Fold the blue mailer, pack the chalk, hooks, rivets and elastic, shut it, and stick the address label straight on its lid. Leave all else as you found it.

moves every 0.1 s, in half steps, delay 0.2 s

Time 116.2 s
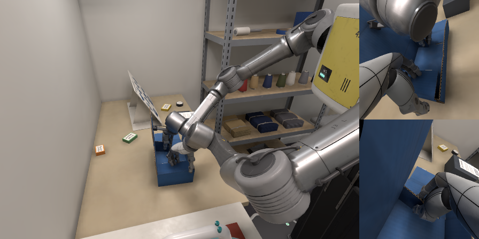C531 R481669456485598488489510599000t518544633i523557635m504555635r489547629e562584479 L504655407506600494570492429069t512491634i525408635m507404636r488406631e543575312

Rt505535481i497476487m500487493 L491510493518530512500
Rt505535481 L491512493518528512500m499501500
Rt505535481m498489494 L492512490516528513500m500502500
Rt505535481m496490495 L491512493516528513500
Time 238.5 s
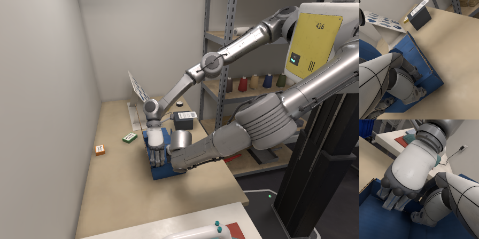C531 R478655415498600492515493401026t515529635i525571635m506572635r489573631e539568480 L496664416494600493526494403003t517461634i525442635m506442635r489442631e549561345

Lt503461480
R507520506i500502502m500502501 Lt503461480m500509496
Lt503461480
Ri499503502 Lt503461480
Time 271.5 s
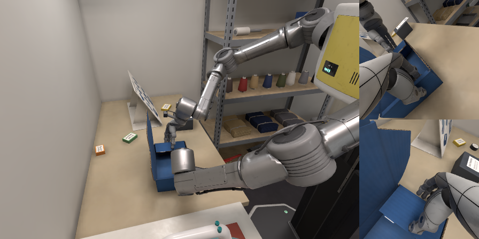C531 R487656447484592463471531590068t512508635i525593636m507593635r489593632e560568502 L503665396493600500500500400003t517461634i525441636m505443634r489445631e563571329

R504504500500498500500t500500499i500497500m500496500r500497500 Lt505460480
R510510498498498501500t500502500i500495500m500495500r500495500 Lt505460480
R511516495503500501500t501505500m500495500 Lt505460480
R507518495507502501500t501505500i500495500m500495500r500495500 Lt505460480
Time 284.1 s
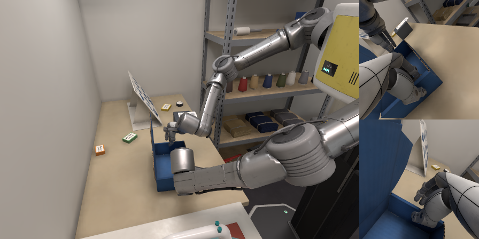C531 R487655452476597507480488597025t515530634i525571635m507571636r488571631e556572483 L503664396493600500500500400003t517461634i525441636m505443634r489445631e563571328

R488500481486512493500 Lt506461480
R497510493 Lt506461480
R502514499 Lt506461480
R503514501 Lt506461480
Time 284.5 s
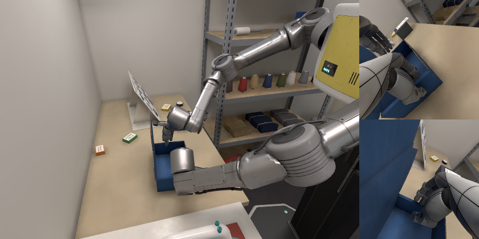C531 R483652446483598497491501600025t515530634i525571635m507571636r488571631e554570479 L503664396493600500500500400003t517461634i525441636m505443634r489445631e563571328

R503516501m500501500 Lt506461480
R504520500m500503501 Lt506461480
R504520500r500502501 Lt506461480
Ri500500501m500505503 Lt506461480
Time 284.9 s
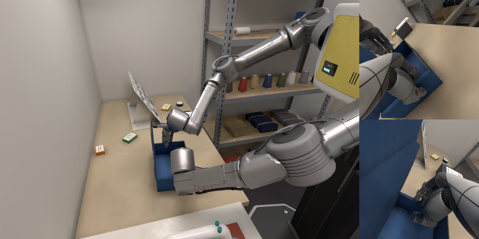C531 R483655446483598498491501600024t515530634i525571635m507568634r488570630e555571477 L503664396493600500500500400003t517461634i525441636m505443634r489445631e563571329

Rm500506503r500503502 Lt506461480
Lt506461480
Rm500507503 Lt506461480
Rr500503502 Lt504468486i496520491m500508496r500504498
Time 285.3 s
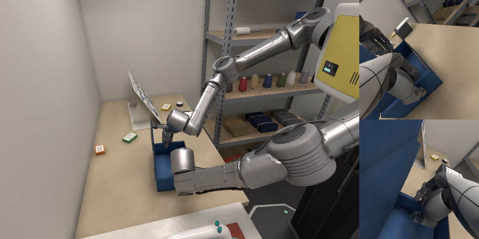C531 R483655446482598499491500600024t515530634i525571635m507568634r488570631e555572476 L503664396493600500500500400003t517461634i525441636m505443634r489445631e563571329

Rm500508503 L503496501t501487496i499508497m500503498r500502499
Rr500504501 L503492501t500501500i499500500m500499500r500499500
R505518502496500500500i499499500m500508503 L502490499i499499500
Rm500508503 L500490500r500499500
Rm500508503 L500492500t500500499i500500499m500499500
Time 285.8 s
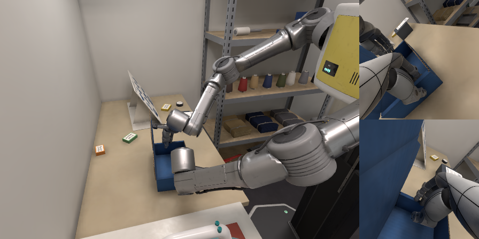C531 R483655446483598499491500600024t515530634i525572636m507569635r489571631e555572475 L503664396493600500500500400006t516462634i525439636m505442634r488444631e563570328

Rm500508503 Lt500502499i500498499m500498499r500498500
Rm500508503r501503501 Lt499506500i500493499m500493500r500492499
Ri499497499m500509503 Lt499508501i500489499m501489501r500485499
Lr500487500
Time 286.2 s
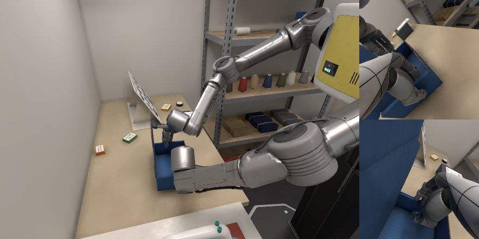C531 R483655446482598499491500600025t515530634i525573636m506570635r488572631e555572476 L503663396493600500500500400009t516464633i525437636m505439634r488442632e563569328

Ri500496500r500503501 Li500496500
R503518503i500499500m500509504 Li500500501
Ri501501500 Li500501500
hold
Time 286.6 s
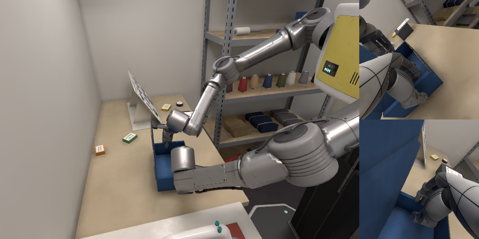C531 R483655446483598499491500600024t515530634i524570635m507571634r489572631e555572475 L503663396493600500500500400027t515471634i525426635m506429635r488428631e563569327

L498500505t500499500
Rm500509505r499503501
hold
hold
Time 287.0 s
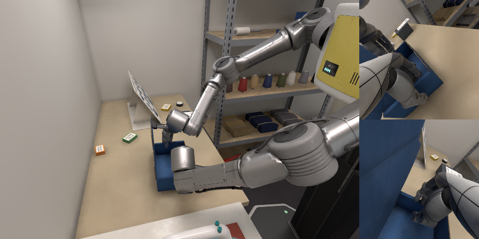C531 R483655446483599499491500600025t515530634i525571635m506571634r489572631e555572475 L503663396493600500500500400027t515471634i525428635m506428635r488427631e563570328

L501472502
Rm500510505 L500448500500498500500
L499446492499494498500
Rr500502500 L497458486501488497500
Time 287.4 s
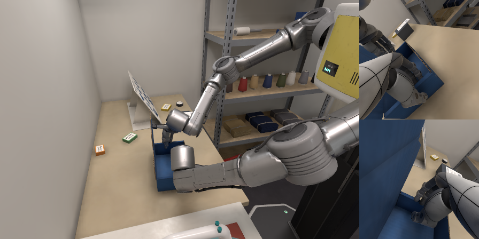C531 R483655446483599499491500600025t515530634i525571635m506571635r489572632e555572475 L503660396493600500500500400026t515471634i525428635m506428635r488427631e562568327

L495478476500480496500
L492496471500476494500
Rm500511505 L497510482500484496500
L500516494
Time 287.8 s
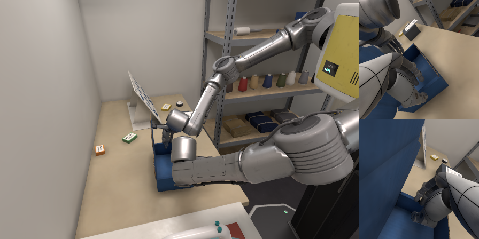C531 R483655446483599499491500600024t515530634i525571635m506570635r488572631e555572475 L502651393495600499510500400026t515471634i525428635m506428635r488427631e561560319

L501518502
Rm500512505r500501501 L499516503
L501518502
L500524500m500499500
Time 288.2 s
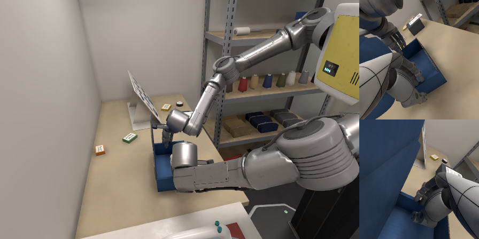C531 R483655446483598499491500600024t515530634i525571635m506570635r488573631e555572475 L502654390497600499517500401026t515471634i525428635m506428635r488427631e562561318

Rm500512505 L502524499i499498502
Li499497503
Rr500501500 Li500496503m501497501
Rr500501500 Li500494503
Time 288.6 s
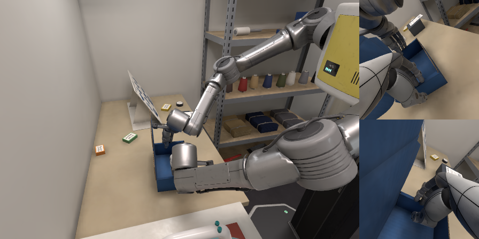C531 R483655445482598498491500600025t515530634i525571635m507571635r489572632e555572475 L502655391497600501517501401024t515471634i525431634m506430635r488427631e562563319

Rm500513505r500500499 Li500493502
R504514505 Li500492502m500498501
R504506505 Li500491502
R502500506
R500492506 Li500490503
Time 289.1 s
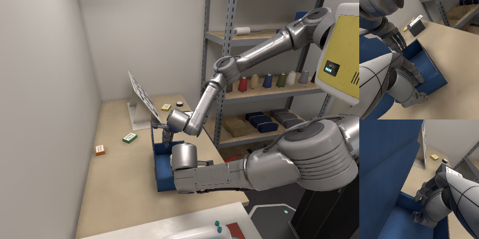C531 R483654445482598498491500600025t515530634i525571635m507571636r489572631e555572475 L502654391497600501517502401025t515471634i524432635m507428635r488427631e562563319

R501476508e491482515
R500462506m500508501 Li501489503
R498472501m500494497
Rm500490496 Li501488503m499499501
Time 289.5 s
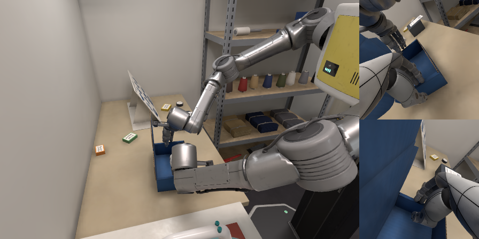C531 R483652446483598497491501600030t515530634i525571635m507581640r489572631e554570478 L502654391497600501517502401025t515471634i524431635m507427635r488427631e562563319

R500500500m500491496 Li500487503
hold
Li500486502
Rm500499500
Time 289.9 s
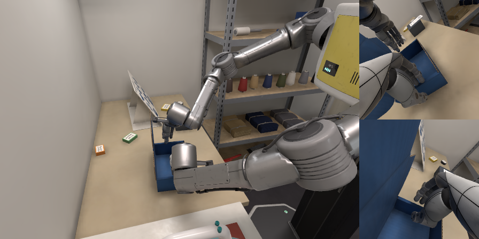C531 R483648446483598497491501600026t515530634i525571635m507573636r489572631e553568480 L502654391497600501517502401026t515471634i525431635m506427636r488427631e562563319

L501522497i501486502m500500501
L501510497i501485503m500501501
R500500500 L501496497495498504500
L505494502495496515500m500501500
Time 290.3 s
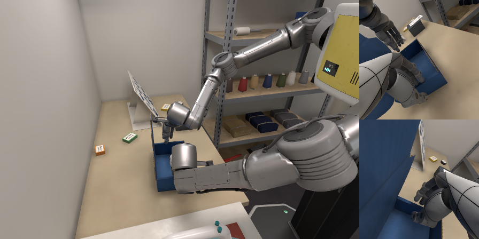C531 R483648446483598497491501600025t515530634i525571635m507571635r489572631e553568480 L502655391497600501516501401026t515471634i525430635m506427635r488427631e562563319

L510494504495494524500i500504499
L512498504496496517500i499511498m500500499
L507504501499498507500i499510498
L503512501
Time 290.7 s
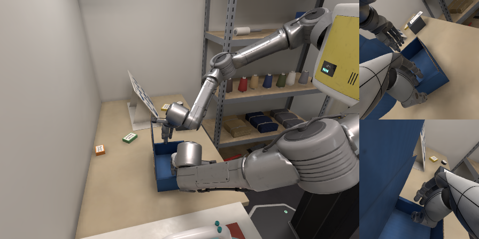C531 R482649446483598497491501600025t515530634i525571635m507571635r489572631e553568480 L501654391488599498519500402032t515471634i526417637m506428636r488427631e562559315

L501514502
L502518499i500502500
L503522497
Lm501495504
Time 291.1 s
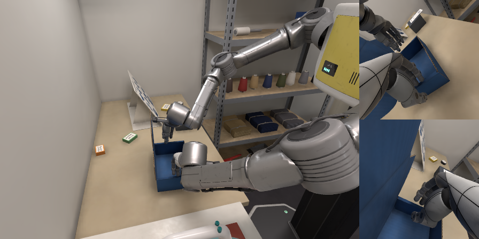C531 R483648446483598497491502600025t515530634i525571635m507571635r489572631e553568480 L502655391484599498520501402026t515471634i525427635m506429634r488427631e562560315

Lm501493505
L505516496m501491506
Lm501489507
R502500499 Lm501488507
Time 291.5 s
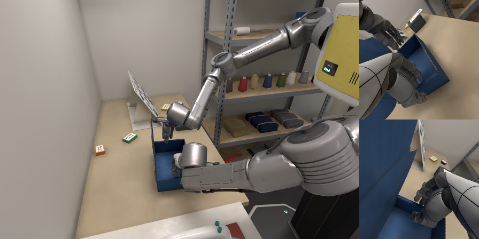C531 R483648446483598497491502600025t515530634i525571635m507571635r489572631e553568480 L502656391484599498520501402023t515471634i525428636m506435631r488427631e563561315

R503510501502496499500 Li500499500m501486508
R504518505502492499500 Lm501485508
R504518505 Lm501483509
R503516501 Lm501482509
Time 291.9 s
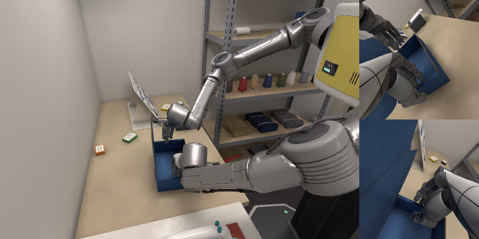C531 R483649446483599497490501599025t515530634i525571635m507571635r489572631e554568480 L502656391484599498520501402023t515471634i525428636m506434631r488427631e563561315

R502516499 Li500501500m500482509
R500516500 Lm500482508
R498516501
R500514500 Li500503499
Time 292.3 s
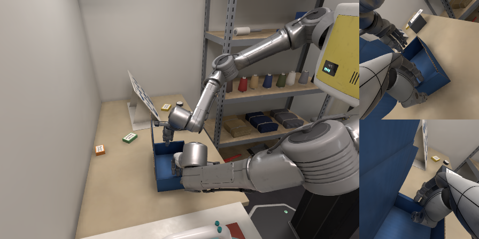C531 R484653447483599497487501599025t515530634i525571635m507571635r489572631e555570479 L502655392483599498520502402026t515471634i525426636m507431633r488427631e563561315

R500512500r500500501 L502526495m501482507
Rm500502501 L502528495
Rm500503502 L502530495i500503499
Rr500501502 L502532495
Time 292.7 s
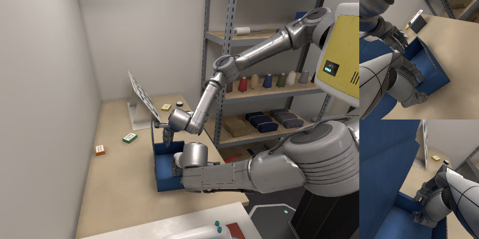C531 R484655447483599498488500599024t515530634i525571635m507569634r489571630e555571478 L502655391483599499520502402026t515471634i525427636m506430634r488427631e563561315

Rm500504502 Lm501481507
Rm500504502 Li500503500
Rm500505502 Lm501480508
hold
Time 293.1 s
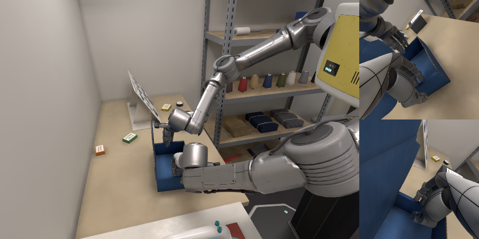C531 R484654447483599498487500599024t515530634i525571635m507569634r489571631e555571477 L502655392483599499520503402025t515471634i525427635m506431633r488427631e563562315

R500510500t500498500i500502500m500508502r500504502 L504528494
R500502500t499494500i500506500m500512502r500508502 L504510494i499504499m500479508
R501488502t499491500i500509500m499517502r500510501 L506486493
R511454515t498490500i500510500m499521501r500511501e494474544 L513454488
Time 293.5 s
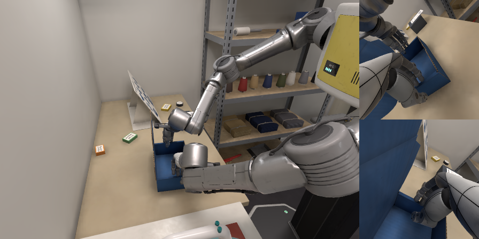C531 R484654447484599498487500599025t515530634i525571635m507570635r489572631e555571477 L502655392483599499520503402025t515471634i525427636m507430633r488427631e563562315

R524420531t498490500i500511500m500515499r500513499e493458572 L523426482i500501500m500499499
R538412551t498490500i500511500m501506499r500511499e501456588 L539418464i500498500m500513496
R547426567t498489500i500511500m501503499r500510499e511462591 L555428449i500497501m500515495
R547436574m500502500 L556438442
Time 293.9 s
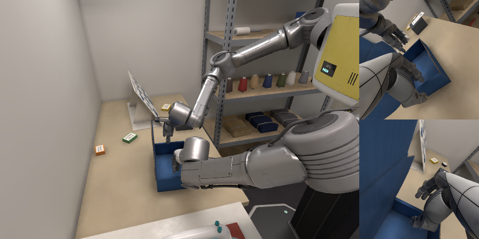C531 R485646449483599498488500599054t513518634i525584635m506592636r489585632e554566487 L503647388484599498520501402033t515471634i524431635m507412641r488427631e561550309

R541446569r500503500 L551448445m500504498
R525468544 L531470464
Rt500499500
hold
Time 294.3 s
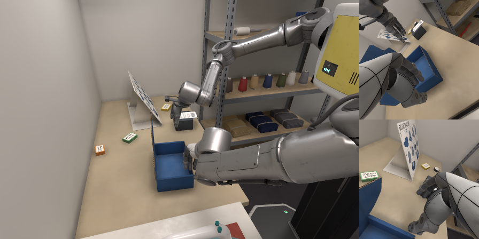C531 R495631464482598497487501599071t512508634i525594635m506595635r489595631e558559508 L515633377483599497520501402027t515471634i525428636m507427635r488427631e566534295

R500498500
hold
L504496500
L506496500
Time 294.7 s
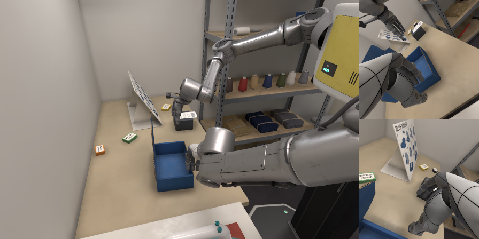C531 R495630466483599497488501599072t511507634i525595635m506595635r489595632e559558510 L516632375485599497520500402027t515471634i525428636m507427635r488427631e567534294

R504498500 L506496498
hold
hold
L503498501
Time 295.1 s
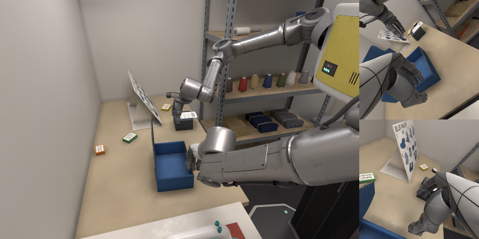C531 R496630466483599497488501599072t511507634i525595635m506595635r489595632e559558510 L516632375485599497520500402027t515471634i525428636m507427635r488427631e567533293

L503496507503500501500
L502490525510498503500
L498478553520492507500e502528504
L490466575531486511500e502538506
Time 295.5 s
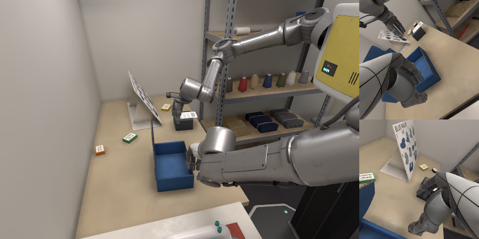C531 R496630466483599497488501599072t511507634i525595635m506595635r489595632e559558510 L516631376484599498520501402027t515471634i525428636m507427635r488427631e567533293

L480456588536478513500
L475452582538468513500e514570503
L470456564534458510500e520580502
L473474535524450505500e525584503
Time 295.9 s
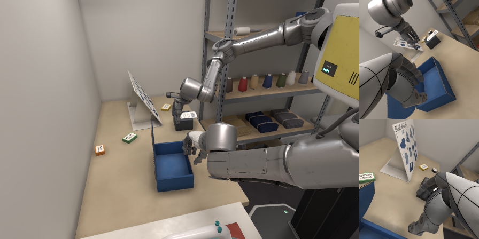C531 R496630466483599497488501599072t511507634i525595635m506595635r489595632e559558510 L513625391477596516529522407027t515471634i524428636m507427635r488427631e567540294

L484496509511448495500e528586506
L504522488499452483500e533586506
L529544475489460474500e533580508
L551554472483470468500e532568509
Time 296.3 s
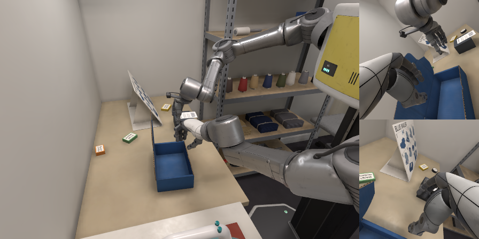C531 R496630466483599497488501599072t511507634i525595635m506595635r489595632e559558510 L506619400469592523558537428027t515471634i524428636m507427635r488427631e572555295

L566552475480482467500e527556508
L568544481481492469500e521544509
L557532485486496476500e514530507
L537516491491498484500e507516506
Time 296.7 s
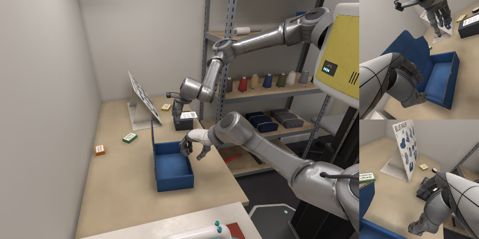C531 R496630466483599497488501599072t511507634i525595635m506595635r489595632e559558510 L516629394488599508579514441027t515471634i524428636m507427635r488427631e579569295

L518506497
hold
hold
hold
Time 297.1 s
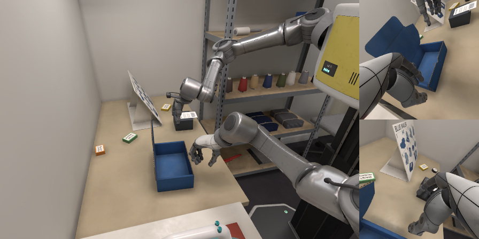C531 R496630466483599497488501599072t511507634i525595635m506595635r489595632e559558510 L525634392500600501581500442027t515471634i524428636m507427635r488427631e581574296

hold
hold
L500500500
hold
L502500499
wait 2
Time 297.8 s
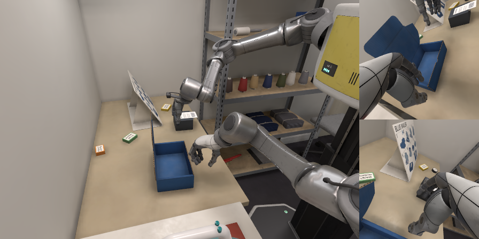C531 R496630466483599497488501599072t511507634i525595635m506595635r489595632e559558510 L525635392500600500581500442027t515471634i524428636m507427635r488427631e581574296

hold
R503500497498498501500
R505502485496494500500
R508504471492488497500e508524493
R511504459489480494500e516544491
R514504449484474493500e525556492
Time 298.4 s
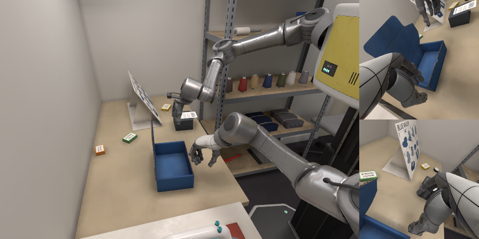C531 R496630464484599494484503599072t511507634i525595635m506595635r489595632e559558510 L525635392500600500581500442027t515471634i524428636m507427635r488427631e581574296

R514502445481470495500e531566492
R514498451480468498500e542574491
R513494462478468500500e553582493
R510488483480468504500e564586493
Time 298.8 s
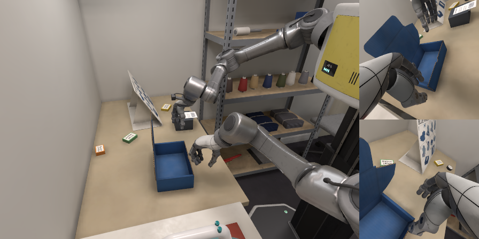C531 R499631452492598479465516592072t511507634i525595635m506595635r489595632e565570509 L525635392500600500581500442027t515471634i524428636m507427635r488427631e581574296

R511484511483470507500e575588493
R510484541489476511500e588588492
R516490576495482513500e596584491
R523496609501488513500e604578490
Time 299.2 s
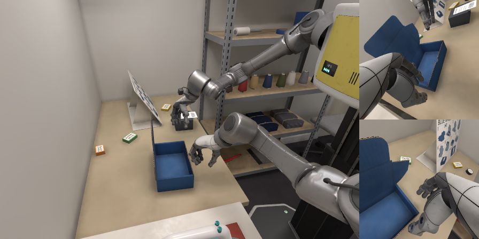C531 R501628450496594465444527578072t511507634i525595635m506595635r489595632e579588508 L525635392500600500581500442027t515471634i524428636m507427635r488427631e581574296

R537504638509494511500e608568488
R554512659516500508500e609560488
R572518671523504504500e609550486
R588522673527506498500e604540485
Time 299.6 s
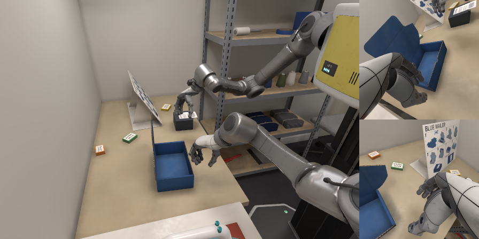C531 R507628476492594467436520574072t511507634i525595635m506595635r489595632e602605507 L525635392500600500581500442027t515471634i524428636m507427635r488427631e581574296

R600520664528508495500e596530487
R606518649529510490500e585522487
R602514627525510488500e571514488
R588508600521508489500e554510489
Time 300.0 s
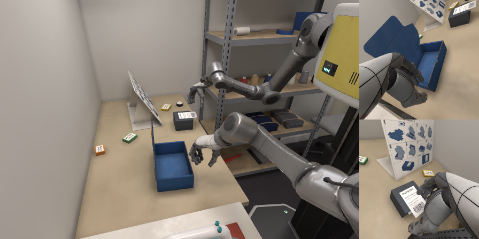C531 R526633514492599485439507579072t511507634i525595635m506595635r489595632e626614504 L525635392500600500581500442027t515471634i524428636m507427635r488427631e581574296

R570504571518506491500e538506493
R544502538510504494500e520502496
R517498515505502496500e504500498
R503498503
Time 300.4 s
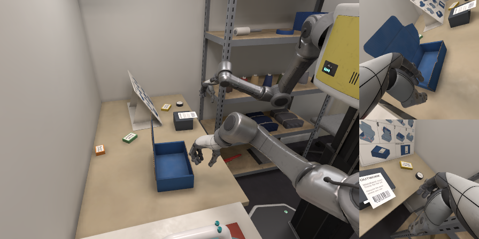C531 R544635535499600499444501583072t511507634i525595635m506595635r489595632e640616502 L525635392500600500581500442027t515471634i524428636m507427635r488427631e581574296

hold
hold
hold
hold
